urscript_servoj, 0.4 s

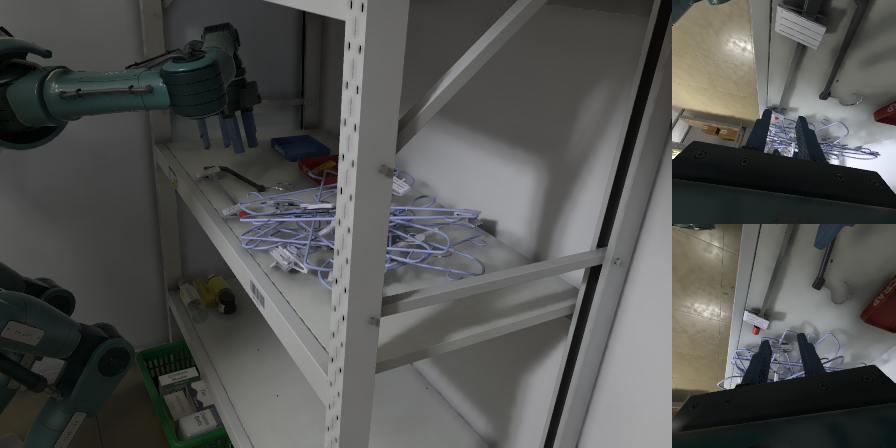R joints 107 62 -98 111 -93 102 -57, 434 -335 136, 7 -24 -97, 97 23 1, 36. L joints 68 -17 -48 56 74 -90 -51, 452 -215 108, -24 -57 -79, 92 -38 0, 34. Torso joints 243. Base. Camera -322 -1239 507, 69 59 -42, 67 -75 5
servoj([1.8646, 1.0858, -1.7038, 1.9287, -1.6192, 1.7770, -0.9883]) # right
rq_move(171) # right
servoj([1.1926, -0.2925, -0.8442, 0.9760, 1.2880, -1.5711, -0.8974]) # left
rq_move(176) # left
set_torso([0.243])
set_base([0.000, 0.000, 0.0000])

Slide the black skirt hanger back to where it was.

halt
